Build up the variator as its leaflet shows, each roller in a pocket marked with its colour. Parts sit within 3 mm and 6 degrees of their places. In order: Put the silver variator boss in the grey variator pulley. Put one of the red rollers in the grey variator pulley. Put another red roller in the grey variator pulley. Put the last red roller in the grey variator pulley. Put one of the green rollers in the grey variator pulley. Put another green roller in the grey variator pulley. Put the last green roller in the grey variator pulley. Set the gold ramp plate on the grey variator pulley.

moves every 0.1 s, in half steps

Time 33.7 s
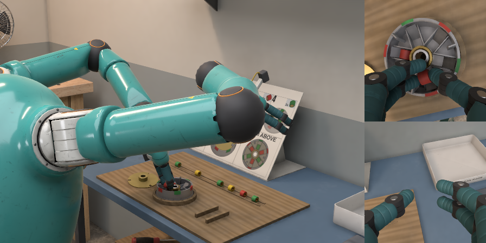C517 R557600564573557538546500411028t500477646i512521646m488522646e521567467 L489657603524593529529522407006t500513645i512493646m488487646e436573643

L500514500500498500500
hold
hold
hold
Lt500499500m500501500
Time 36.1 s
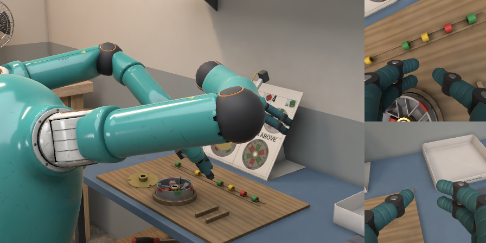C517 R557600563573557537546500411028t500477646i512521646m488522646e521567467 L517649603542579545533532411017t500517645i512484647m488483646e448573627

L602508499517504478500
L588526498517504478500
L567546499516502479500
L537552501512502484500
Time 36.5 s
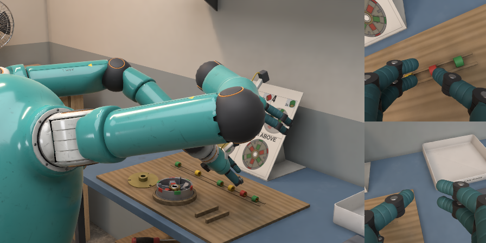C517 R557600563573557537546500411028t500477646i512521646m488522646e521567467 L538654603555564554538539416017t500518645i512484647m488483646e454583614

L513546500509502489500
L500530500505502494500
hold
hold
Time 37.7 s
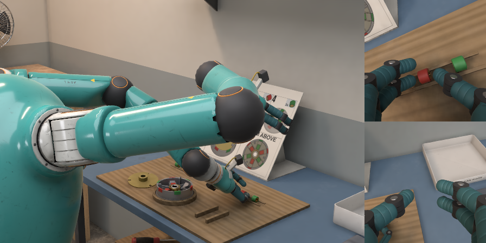C517 R557600563573557538546500411028t500477646i512521646m488522646e521567467 L542665606559558556539540417020t500518645i512481647m488481646e455592611

Lt500503501
hold
Lt500499501i500504500m500504500
Lt500497501i500505500
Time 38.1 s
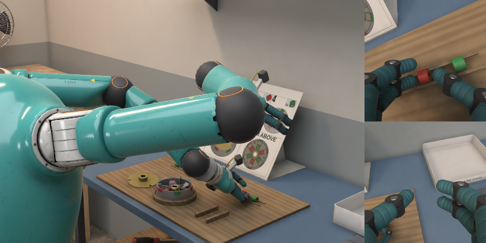C517 R557600563573557538546500411028t500477646i512521646m488522646e521567467 L542665606560558555539539417017t500517645i512483647m488483646e455592611

Li500505500m500505500
Lt500496500i500505500m500505500
Lt500496500i500505500m500505500
Lt500496500i500505500m500505500
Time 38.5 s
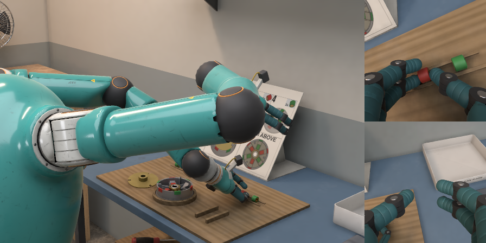C517 R557600564573557538546500411028t500477646i512521646m488522646e521567467 L542666606559558556539540417008t500513645i512489647m488487647e455593611

Lt500501500i500505500m500500499
Li500505500
Lt500499500i500503500m500502500
Lt500496499i500501499m500504499
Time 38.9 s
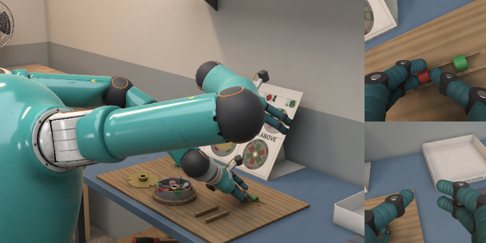C517 R557600564573557538546500411028t500477646i512521646m488522646e521567467 L542666606559558556539540417006t500513645i512493647m488487647e455593611

hold
Lm500504499
hold
hold
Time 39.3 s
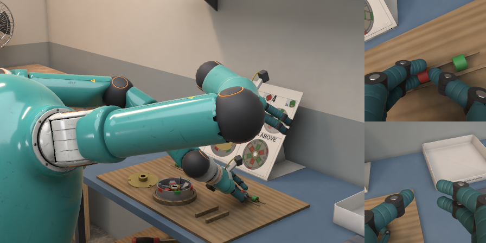C517 R557600563573557538546500411028t500477646i512521646m488522646e521567467 L542666606559558556539540417005t500512645i512493646m488487647e455593611

L500478500500504503500m500505499
L499454502499512507500
L499438504499520512500
L493440502496528515500
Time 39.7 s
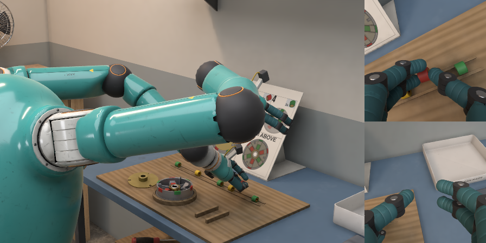C517 R557600564573557538546500411028t500477646i512521646m488522646e521567467 L541656606561562549527541413005t500512645i512493646m488487648e454585616

L482446501498532516500
L464456500496532518500
L453468499496530518500
L444478500496530518500
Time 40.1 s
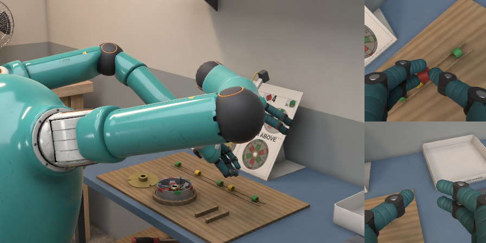C517 R557600564573557538546500411028t500477646i512521646m488522646e521567467 L535648606562570535505541409005t500512645i512493646m488487648e447572628

L442490500496532518500
L440496502496532518500
L439498500498530519500
L440498499498530519500e461464533
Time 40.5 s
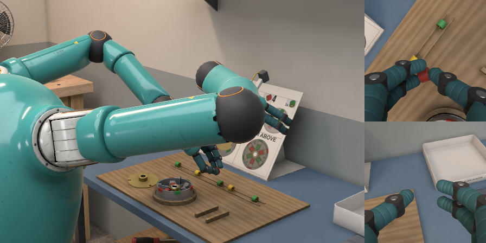C517 R557600564573557538546500411028t500477646i512521646m488522646e521567467 L520647605558579517475537411005t500512645i512493646m488487648e438565639

L440500499496530518500
L440500499496530518500
L442504500497532520500
L442506500497532520500
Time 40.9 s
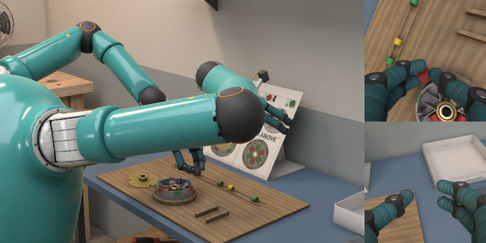C517 R557600564573557538546500411028t500477646i512521646m488522646e521567467 L509647605551586504454531417005t500512645i512493646m488487648e430559645

L444514500496530518500
L452524500498530516500
L470534499499520512500
L490538500499510507500
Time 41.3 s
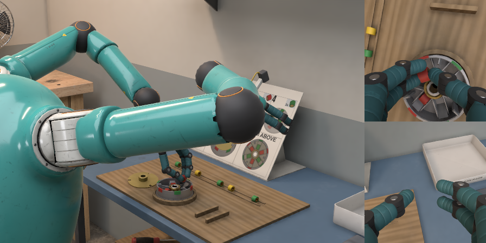C517 R557600564573557538546500411028t500477646i512521646m488522646e521567467 L498653604541591493435523428005t500512645i512493646m488487648e425560650

L500526500
hold
L500500500
hold
hold
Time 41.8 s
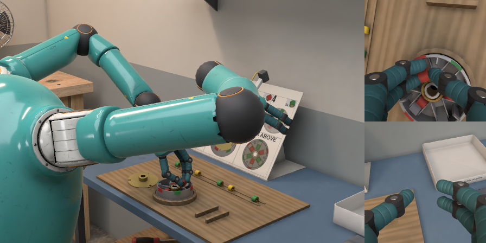C517 R557600564573557538546500411028t500477646i512521646m488522646e521567467 L498655604540591492434523429005t500512645i512493646m488487648e426562650

L500506500
L500510503
L500512503
L500512500501500498500
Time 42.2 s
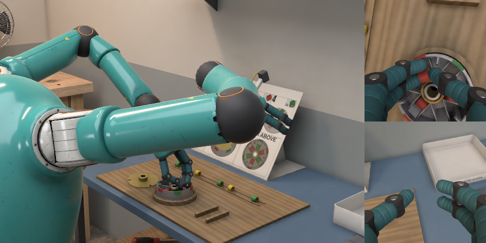C517 R557600564573557538546500411028t500477646i512521646m488522646e521567467 L498657605540591492434523429005t500512645i512493646m488487648e426563650

hold
L500502500
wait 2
Lt500499500m500502499
Lt500501500m500501500
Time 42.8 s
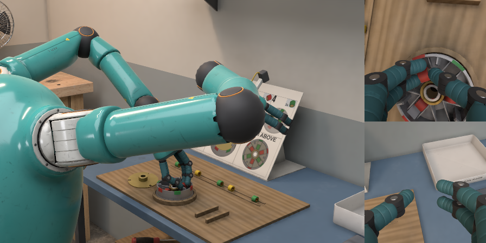C517 R557600564573557538546500411028t500477646i512521646m488522646e521567467 L498658605540591493434524429005t500513645i512493646m488487648e427564650

Lt500501500i500498500m500498500
Lt500503500i500497500m500497500
Lt500504500i500495500m500496500
Li500494500m500496500
